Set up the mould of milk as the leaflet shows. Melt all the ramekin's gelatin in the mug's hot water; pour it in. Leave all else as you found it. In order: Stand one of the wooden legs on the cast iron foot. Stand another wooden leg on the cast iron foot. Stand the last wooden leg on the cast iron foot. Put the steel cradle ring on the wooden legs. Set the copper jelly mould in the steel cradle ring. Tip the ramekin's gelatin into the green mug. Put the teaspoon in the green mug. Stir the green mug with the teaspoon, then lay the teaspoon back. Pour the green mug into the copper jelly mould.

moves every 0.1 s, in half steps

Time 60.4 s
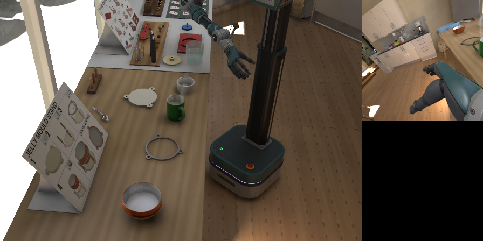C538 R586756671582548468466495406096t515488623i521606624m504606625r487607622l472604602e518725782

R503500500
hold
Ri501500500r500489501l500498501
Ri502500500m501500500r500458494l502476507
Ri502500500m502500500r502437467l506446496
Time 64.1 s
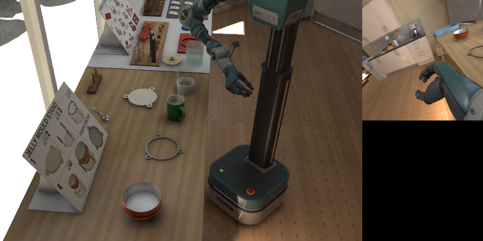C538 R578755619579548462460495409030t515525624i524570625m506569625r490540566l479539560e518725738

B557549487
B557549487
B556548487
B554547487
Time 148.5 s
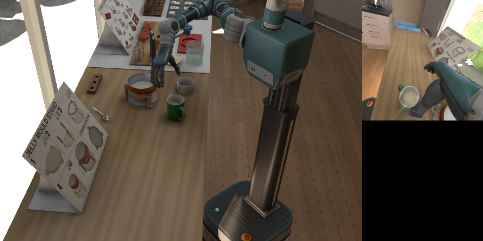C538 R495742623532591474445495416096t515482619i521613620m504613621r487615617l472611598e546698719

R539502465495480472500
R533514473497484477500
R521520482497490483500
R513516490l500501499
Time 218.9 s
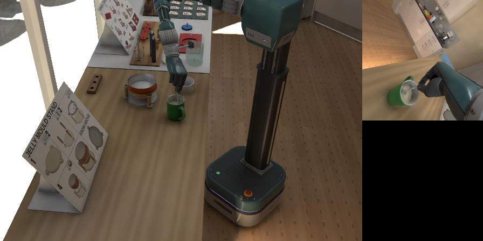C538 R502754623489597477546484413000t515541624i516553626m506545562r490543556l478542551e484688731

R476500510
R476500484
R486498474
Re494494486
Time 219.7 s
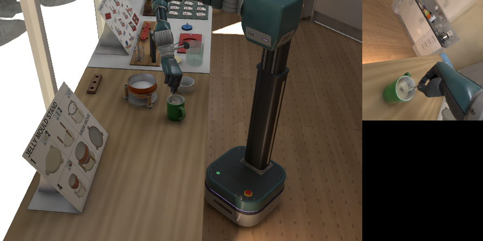C538 R497754621489597477546484413000t515541624i516553626m506545562r490543556l478542551e483687729

hold
hold
hold
R518498493
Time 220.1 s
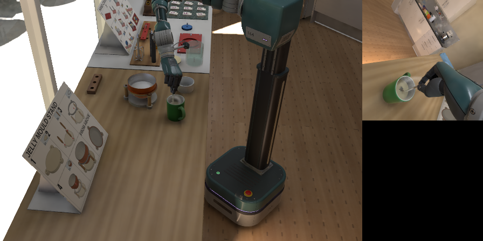C538 R497754620489597477546484413000t515541624i516553626m506545562r490543556l478542551e483687729

R531498489
R534500500
R524500521
R501500530
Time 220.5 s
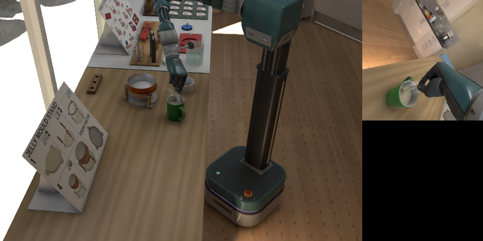C538 R502754622489597477546484413000t515541624i516553626m506545562r490543556l478542551e483687730

R480498522
R475498497
R485500476
R506500469t505521491
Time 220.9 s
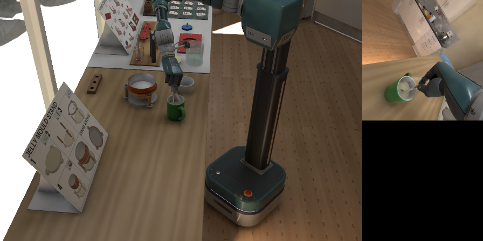C538 R497754621490597477546484413000t515541624i516553626m506545562r490543556l478542551e484688731

R526500478
R534498503
R527498524
R501498530
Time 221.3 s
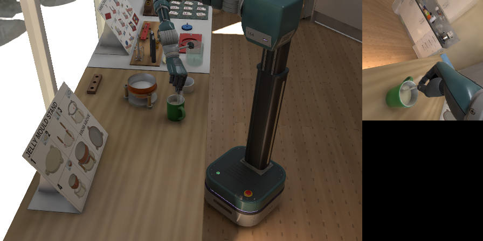C538 R502754622489597477546484413000t516541624i516553626m506545562r490543556l478542551e483688730

R481500521
R473500495
R482500476
R506498469
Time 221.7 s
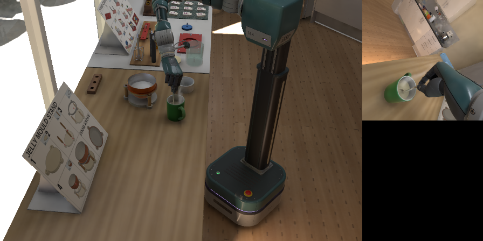C538 R497754621490597477546484413000t516541624i516553626m506545562r490543556l478542551e484688730

R527498479
R534498503
R524498524
R503498531
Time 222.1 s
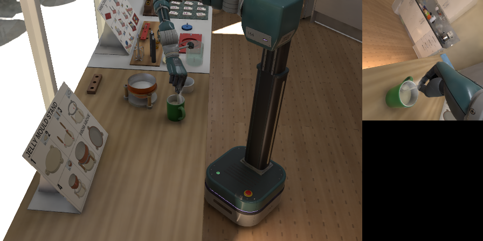C538 R502754622489597477546484413000t516541624i516553626m506545562r490543556l478542551e483688730

R481500521
R475500497
R482500476
R506498469
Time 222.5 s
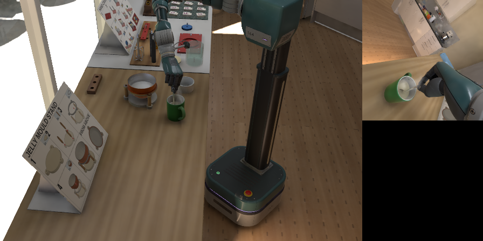C538 R497754621490597477546484413000t516541624i516553626m506545562r490543556l478542551e484689731

R527498479
R534498503
R524498524
R501500530
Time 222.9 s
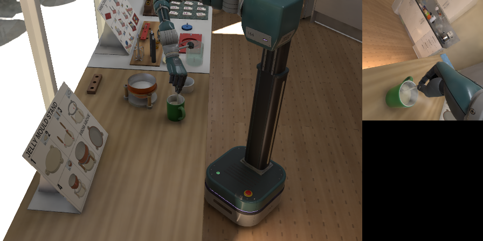C538 R502754622489597477546484413000t516541624i516553626m506545562r490543556l478542551e483689730

R481500521
R475500497
R482500476
R506500469
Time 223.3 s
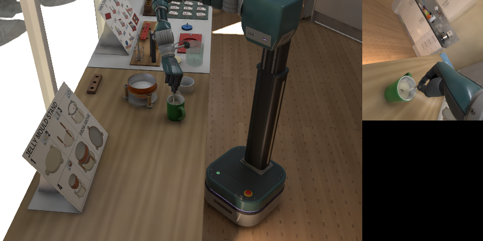C538 R497754621490597477546484413000t516541624i516553626m506545562r490543556l478542551e484689731

R527498479
R534496503
R524498524
R501500530
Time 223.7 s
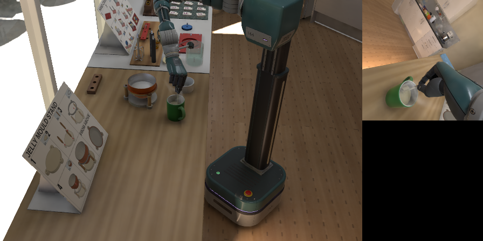C538 R502754622489597477546484413000t516541624i516553626m506545562r490543556l478542551e484689730

R481500521
R475500497
R485500476
R506498469
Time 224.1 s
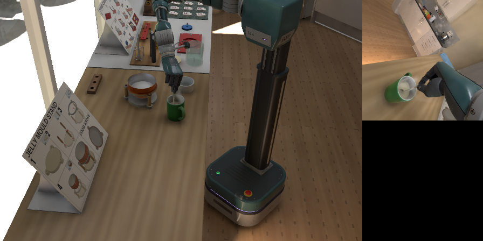C538 R497754621490597477546484413000t516541624i516553626m506545562r490543556l478542551e484690731

R526498478
R534498503
R524498524t503521492
R500498531
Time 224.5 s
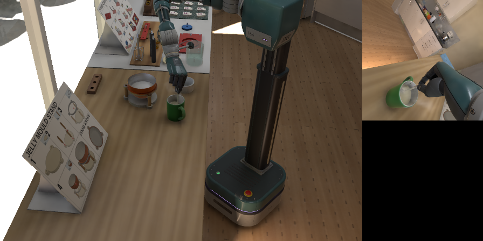C538 R502754622489597477546484413000t515541625i516553626m506545562r490543556l478542551e484690730

R481500521
R475500497
R482500476
R492498477
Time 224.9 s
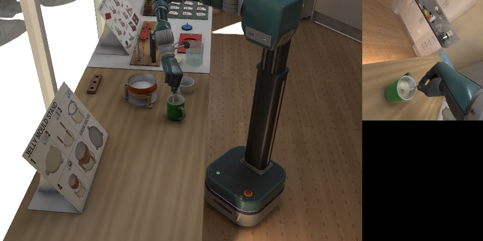C538 R497754621490597477546484413000t515541625i516553626m506545562r490543556l478542551e484690731

R499498490
R503498500
hold
R507500499
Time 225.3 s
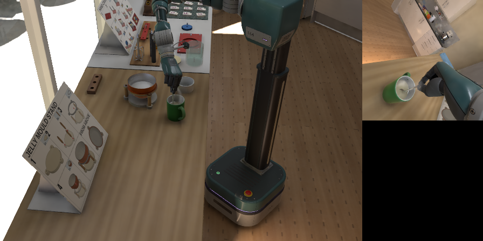C538 R497754621489597477546484413000t515541625i516553626m506545562r490543556l478542551e484690730

R518500493
R531500489
R534498503
R524498521
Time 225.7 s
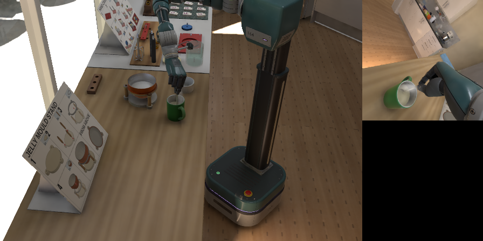C538 R502754620489597477546484413000t515541625i516553626m506545562r490543556l478542551e483690729

R501498530
R481500521
R475500497
R482500476
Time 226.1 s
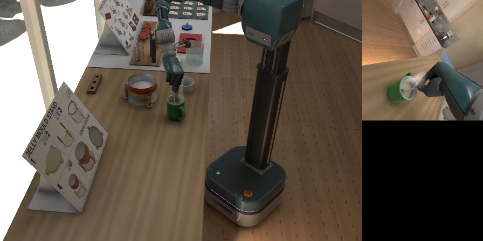C538 R498754623490597477546484413000t515541625i516553626m506545562r490543556l478542551e484690733

R506498469
R527498479
R534498503
R524498524499500501500
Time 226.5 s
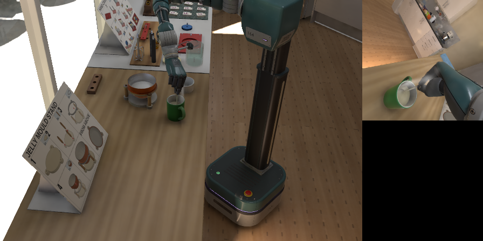C538 R502754620489597477546484413000t515541625i516553626m506545562r490543556l478542551e483690729

R501498530
R481498521
R473500495e499494496
R482500476
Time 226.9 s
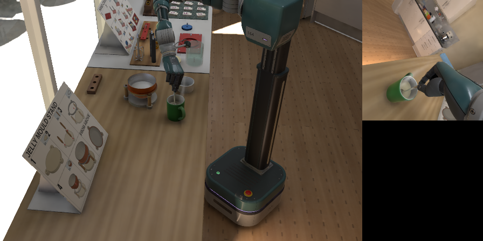C538 R498754623489597476546484413000t515541625i516553626m506545562r490543556l478542551e484690733

R506498469
R527498479
R534498503
R524498524
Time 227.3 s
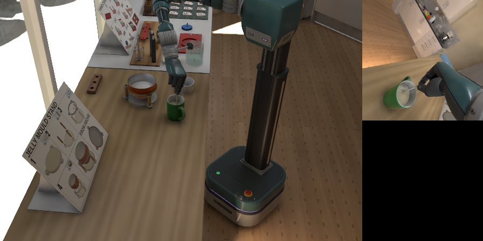C538 R501754620489597477546484413000t515541625i516553626m506545562r490543556l478542551e483690729

R503500531
R481500521
R475500497
R480500477t505521491
